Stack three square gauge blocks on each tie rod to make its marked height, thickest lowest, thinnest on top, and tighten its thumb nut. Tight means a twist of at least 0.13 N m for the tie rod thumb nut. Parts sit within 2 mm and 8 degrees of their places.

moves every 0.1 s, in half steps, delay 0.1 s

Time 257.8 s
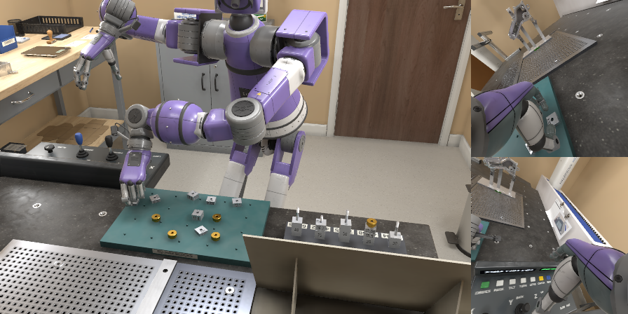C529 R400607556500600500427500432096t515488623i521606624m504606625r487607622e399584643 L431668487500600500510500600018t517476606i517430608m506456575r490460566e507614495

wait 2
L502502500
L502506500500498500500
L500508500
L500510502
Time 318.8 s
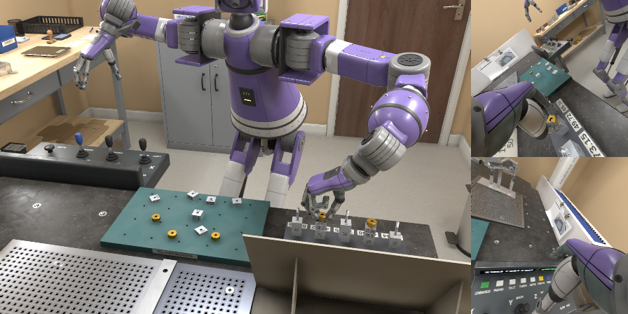C529 R400607556500600500427500432096t515488623i521606624m504606625r487607622e400583643 L551653449500600500587500451012t516467624i524440626m506441625r490459558e601588495

L500500500500596498500
L500500502500596498500e433494455
L500498502500570498500t501472488r500499499
L502498500500530498500t500475490i497516494m499511495
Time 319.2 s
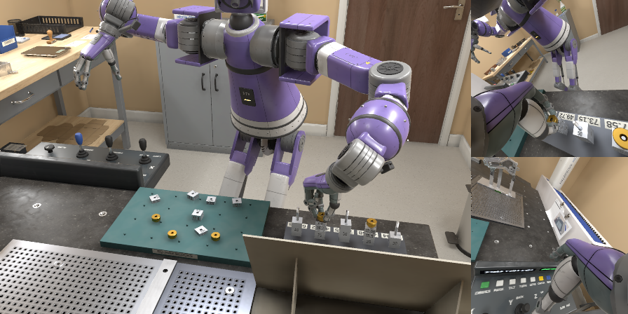C529 R400607556500600500427500432096t515488623i521606624m504606625r487607622e400583643 L550653449500600501534501406012t518467624i524440626m506442625r490458557e588588485

Lt499472488i497518493m499512494r499499499
hold
hold
L500500500500530500500
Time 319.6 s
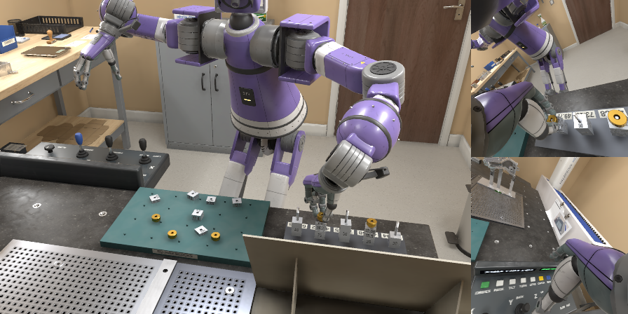C529 R400607556500600500427500432096t515488623i521606624m504606625r487607622e400583643 L550653449500600501527500404011t517467624i524440626m505442625r489457556e587588485

L500500502498560500500
L500500502498568500500
L500498500500566498500
L500498500500540498500
